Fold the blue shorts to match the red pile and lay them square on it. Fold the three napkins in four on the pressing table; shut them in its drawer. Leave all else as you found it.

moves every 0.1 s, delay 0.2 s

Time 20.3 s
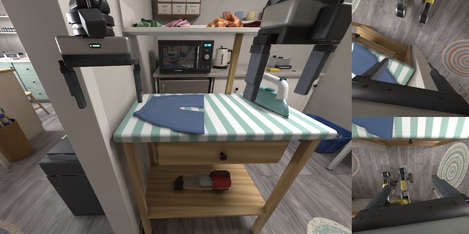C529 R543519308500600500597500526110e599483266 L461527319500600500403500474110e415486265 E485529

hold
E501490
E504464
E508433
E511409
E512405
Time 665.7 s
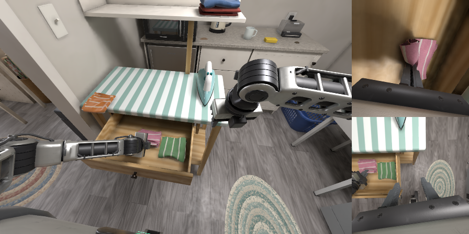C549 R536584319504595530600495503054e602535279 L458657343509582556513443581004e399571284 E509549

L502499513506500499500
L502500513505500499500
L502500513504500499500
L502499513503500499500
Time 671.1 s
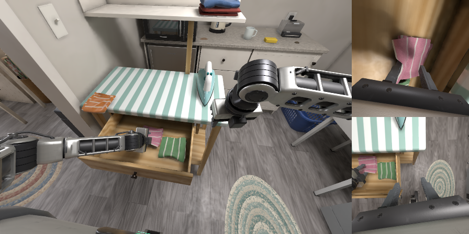C549 R536585319504595530600495503054e602535279 L459652348510581557513442580048e400571285 E509549

L497498488493500501500
L499495491495501501500
L500491495
L500487497
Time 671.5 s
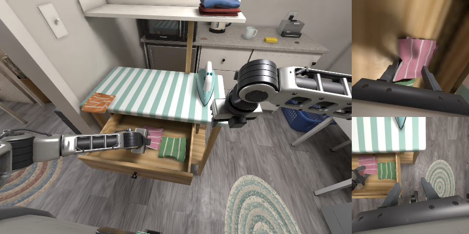C549 R536585319504595530600495503054e602535279 L458652343508587549514450586061e399569286 E509549

L499485499e494491502
L499485501502500500500e494491502
L499485502503499499500
L499485502504500499500
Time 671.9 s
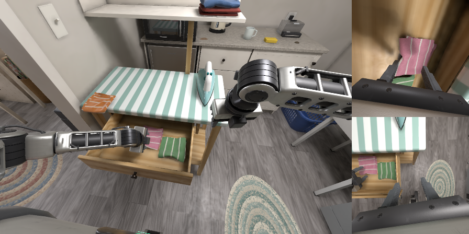C549 R536585319504595530600495503054e602535279 L458647341508588547515452586061e396565287 E509549

L499486503504500499500
L498487503504500499500
L498487504504500500500
L498488504503500500500
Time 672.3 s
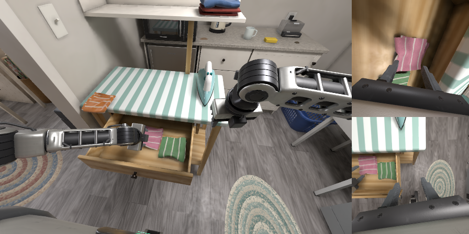C549 R536584319504595530600495503054e602535279 L458640342509585552514447584061e393563286 E509549

L499491504503500500500
L499494503502500500500
L499497501
hold
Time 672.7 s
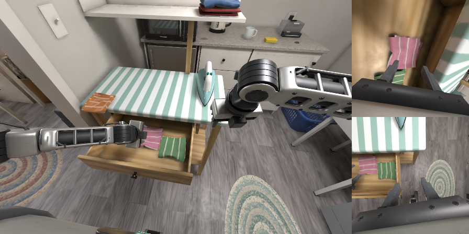C549 R536584319504595530600495503054e602535279 L457635344509582557514443581061e392561285 E509549

hold
L497495501503500499500
L492489503506500499500
L487484505509500498500
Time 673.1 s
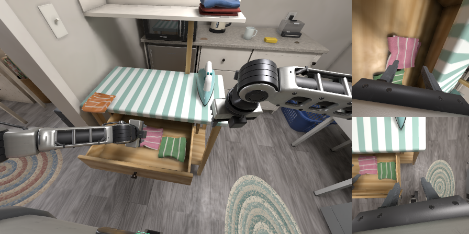C549 R536584319504595530600495503054e602535279 L457634344509582557514442580061e391561285 E509549

L483480506511500498500
L478479507513500498500
L475479509514500497500
L472484508513500497500
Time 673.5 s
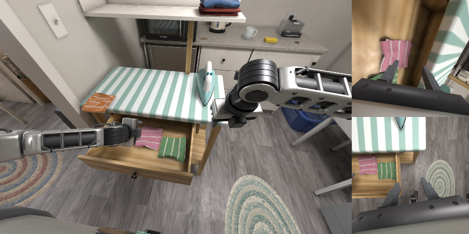C549 R536585319504595530600495503054e602535279 L451628346511574567512432573061e386558280 E509549

L470488508513499498500
L468490508512499499500
L465491508511499499500
L462492509510500498500
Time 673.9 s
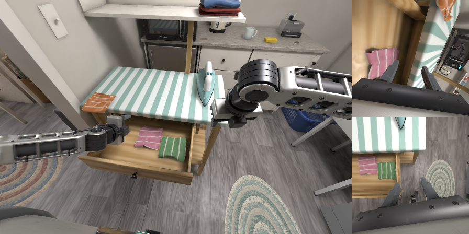C549 R536584319504595530600495503054e602535279 L439620350513558580509418557061e379553272 E509549

L461493509510500498500
L461494509511499498500
L462495509511499498500
L463496509509499499500
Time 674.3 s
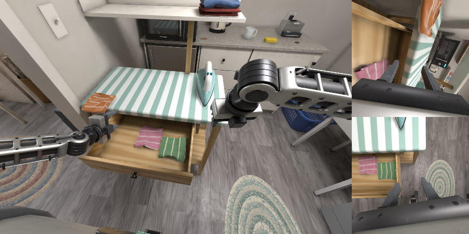C549 R536584319504595530600495503054e602535279 L423617354514544589507410544061e374548265 E509549

L464499510508500499500e499497499
L464503510507500499500
L466506511505499499500
L468510510504499499500
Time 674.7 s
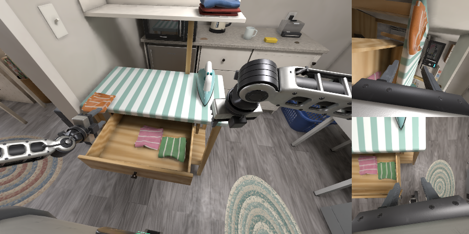C549 R536584319504595530600495503054e602535279 L406615358514531594504405531061e373546263 E509549

L471511509504499499500
L478510507503499500500
L485506506502500500500
L492503503
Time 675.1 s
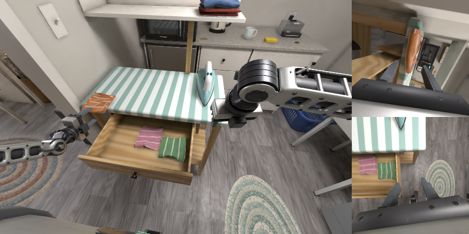C549 R536585319504595530600495503054e602535279 L392619362514524596503403524061e375551264 E509549

hold
hold
hold
L501500503
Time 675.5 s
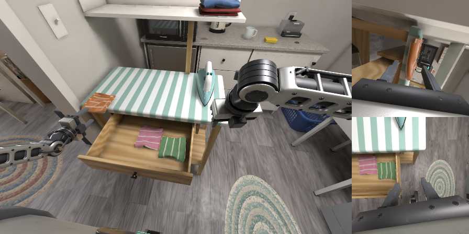C549 R536585319504595530600495503054e602535279 L388621364514522597503402522061e376553265 E509549

L501501506
L502502509
L503503511
L502502512
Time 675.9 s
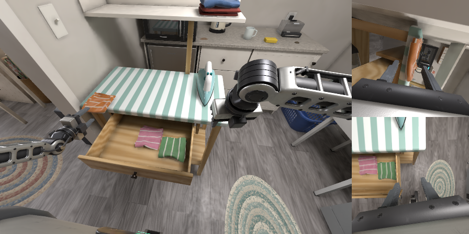C549 R536585319504595530600495503054e602535279 L388621365514522597503402522061e376554266 E509549

L503501514
L503501515
L503500516
L502500515
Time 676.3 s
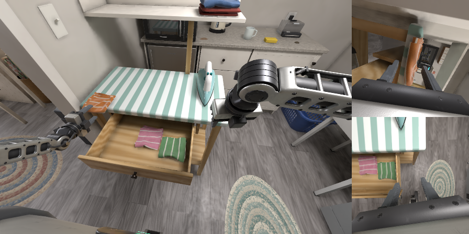C549 R536585319504595530600495503054e602535279 L389622371514522597503402522061e379557269 E509549

L502498515501500500496
L501495509
L501492504500500500492
L500488501
